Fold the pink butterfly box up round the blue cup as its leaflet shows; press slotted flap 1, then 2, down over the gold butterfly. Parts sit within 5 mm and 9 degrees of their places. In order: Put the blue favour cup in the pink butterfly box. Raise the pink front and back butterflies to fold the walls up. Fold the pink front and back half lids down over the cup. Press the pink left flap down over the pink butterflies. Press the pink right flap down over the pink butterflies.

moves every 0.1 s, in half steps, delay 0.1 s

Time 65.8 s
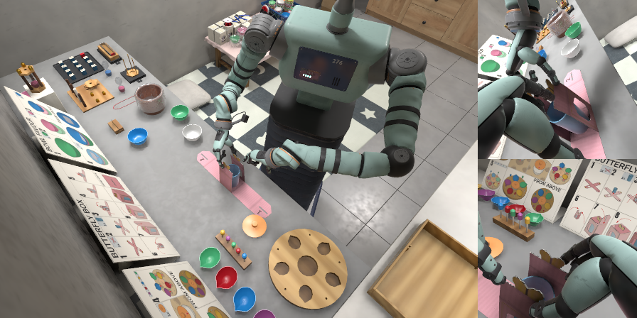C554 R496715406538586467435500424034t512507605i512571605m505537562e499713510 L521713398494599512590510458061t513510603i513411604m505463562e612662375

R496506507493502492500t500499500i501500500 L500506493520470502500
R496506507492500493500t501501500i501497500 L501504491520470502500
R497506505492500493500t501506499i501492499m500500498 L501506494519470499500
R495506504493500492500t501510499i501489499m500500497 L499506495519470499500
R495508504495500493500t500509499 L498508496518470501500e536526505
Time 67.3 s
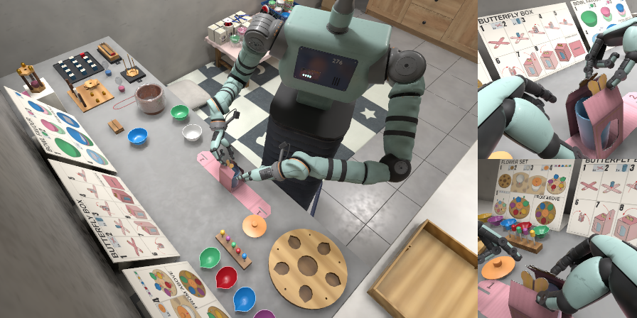C554 R495715406555569453435500424014t513520605i513557605m505537558e502712517 L514718393461579548585512551055t513507604i513415605m505463562e622683383

Rm500500502 L483516509518470501500
L482520511518468501500
L478522515518470501500
Rm500500501 L473524524512480500500
L470528529504490500500
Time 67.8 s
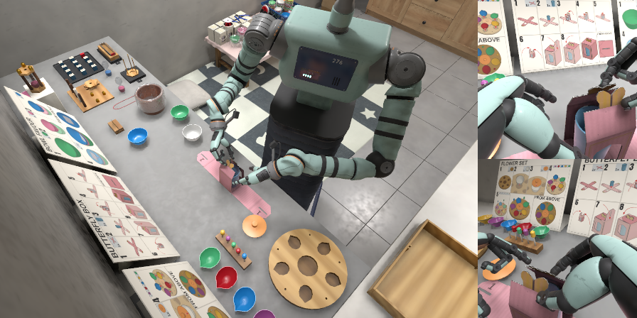C554 R495715406555569453435500424014t513520605i513557606m505537560e502712518 L508722394446569548567501574055t513507604i513415605m505463562e620696396

L472528528502496501500
L476524526
L486516517
Rm500500501
hold
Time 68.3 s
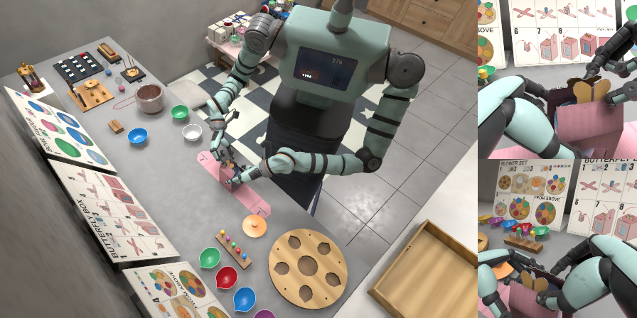C554 R495715406555569453435500424014t513520605i513557606m505537561e502712518 L502727399444568547565500576055t513507604i513415605m505463562e614701403

hold
R500506504497510498500 L500502504500512500500t500493500i500508500
R504506505494520494500 L501502503501522498500t500488500i500514500
R502506504494516494500 L502502501501516498500t500488500i500513500
R500506504496506495500t500502499i500498499 L501502503t500489500i500506500
R497506505496500495500t500507498i500494498m500500498 L500502507498502499500t500497501i500505501
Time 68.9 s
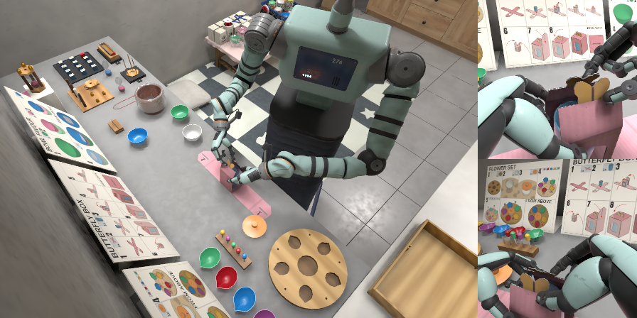C554 R496715406552566445427500431014t513520605i513557606m505536561e509713518 L503727398449568553572500569041t513498604i513425605m505463562e614696397

R494506506494500494500i500493498m500500497 Lt500491500i500512500m500500498
R496508507494500494500t501506499 Lt500484500i501519499m500500497
R497508505495500497500m500500497 L500504507t500482500
R498506503495500497500t500504500 L500506507t501482499i502518499m500500497
R498508503496500495500i501497500m500500497e508516458 Lt500482499
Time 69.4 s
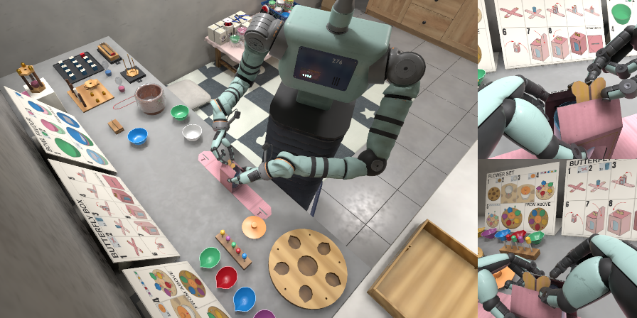C554 R496716406554561442427500432007t513525603i513552604m506536558e510713520 L503727398450568553572500569040t513497605i512427605m505463559e614696397

R497508505496498495500e508516458 Lm500500497
R497508505496498495500t500504499i500496499m500500498e504514461
R495510504494500494500t500504499i500496499m500501498
Rt500504499i500496499 Lm500500498
R497510505497500498500
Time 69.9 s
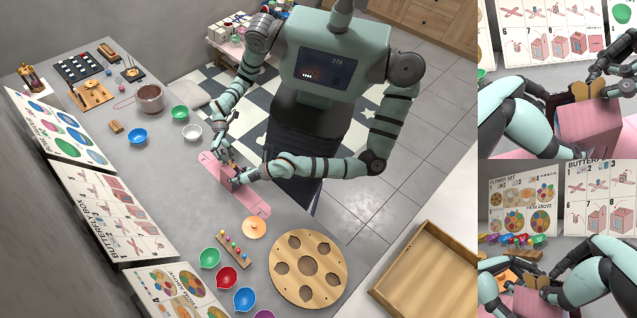C554 R496716406557556440427500431004t513527604i513550604m506537555e510712521 L503728398450568553572500569039t513497605i513427605m505463556e614696397

Rt500504499
R498510503t500505499i501496499 Lm500499498
R498510503t500506499i501495499m500500499
Rt500507498i501494498
R498510503t500508497i501493498
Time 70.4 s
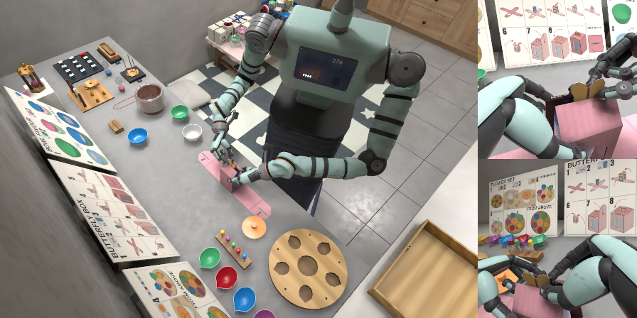C554 R496717406557554439427500431002t514528603i514548604m506537553e511712521 L503728398450568553572500569040t513497605i513427605m505462553e614696397

Rt500509497
Rt500509497i501493497
Rt500509497i501492497
Rt500509497
R497504505
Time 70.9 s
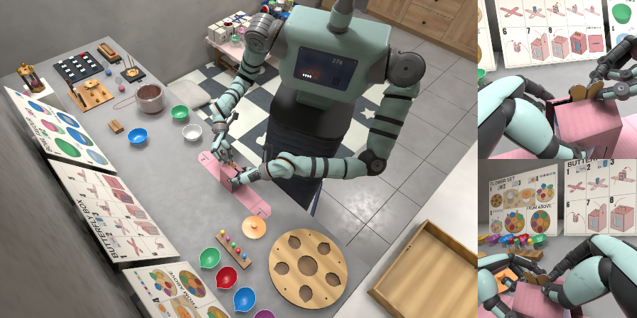C554 R496718406557555439427500431000t513531603i514546603m506537553e511712522 L503728398450568553572500569040t513497605i513427605m505462553e614696397

Rt501509497
R495504504500498500500t501510497i501492497 L500504507500500500500
R496504502500494500500t501506498i501495498 L500504507500496500500
R496504502500492500500t500502500i500499500 L501504510500492500500
R496506502500488500500 L503504511498490499500
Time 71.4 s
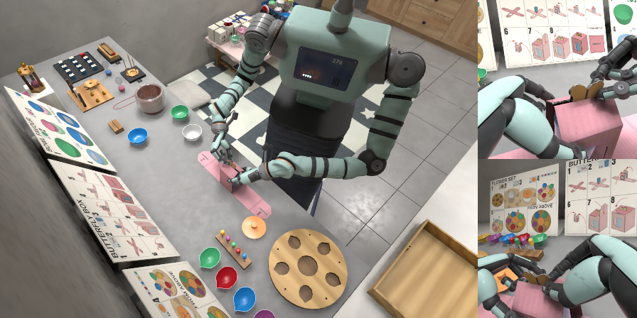C554 R496718405558555440429500430000t513532603i514546604m506537553e509712522 L503728398449568552571500570040t514496605i513426605m505462553e614697398

R495506501498486499500 L503504511498488499500
R495504501498486499500t500504499i500497499 L501504510500488500500
R496506502501490498500 L500504507500490500500
R496506502m500500501
hold
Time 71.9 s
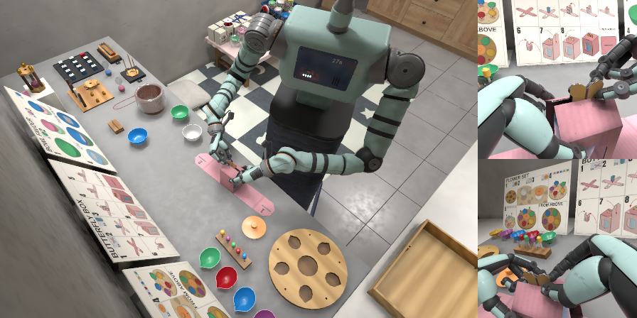C554 R496718405565554447436500423000t513531604i514547604m506537553e501710521 L503728399443568546563500578040t513496605i513426605m505462553e615702404

L499504506
hold
Ri500498500 Lt500489500i500512500
Rt500503499 L501502505500504500500t500497500i500503500
Rm500500501 L503502502500506500500t500501500i500499500e517470454
R498508503 Lt500502500e517472459
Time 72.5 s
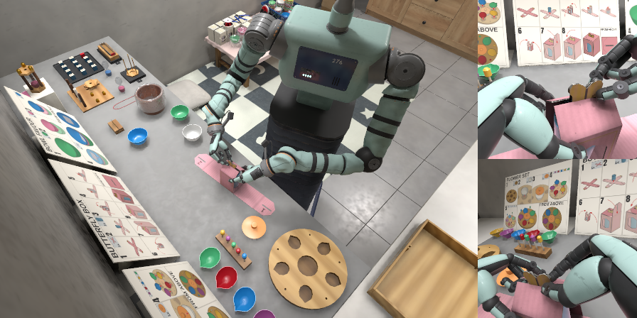C554 R496717405565555447437500423000t513531604i514547605m506537554e501710521 L504727399444568546564500577040t514496605i513425605m505462553e615702404

R500510504 L502500504t500502500i501499500
R499512506499498502500m500500501 L502498504t499503500i500498500
R497514505 L507494500t500506500i500492500m500501502
R497518505497500501500t500503499i500497499 L517486491t500508500i500490500m500500505
R499518506t500502500i500498499 L525480484t499496500i499504500m500501509
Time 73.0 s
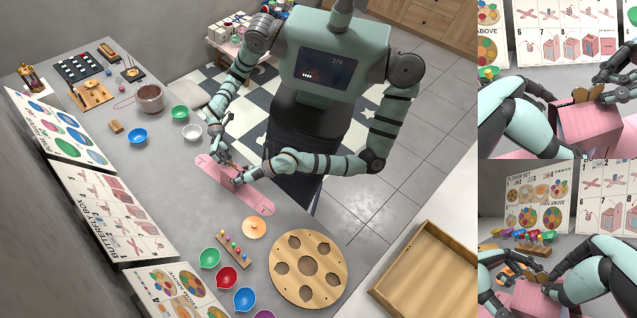C554 R496719405565555447437499422000t513532603i514546605m506537555e501710521 L505726397444568547565500576047t513501605i513420605m505462553e617700401

R499518506t499502500i500497499 L530480480499502497500t499496500i499505500
R499520506499500502500t499504499i501495498 L536482472496502495500
R500520504t499505498m500500499 L551484460491502488500t500498499i500503499
R500516504t499506498i501494498m500500498 L564488449486502480500t500497500i500504500
R500512504t499506498i501493498 L571494444481502477500t500496500i500505500
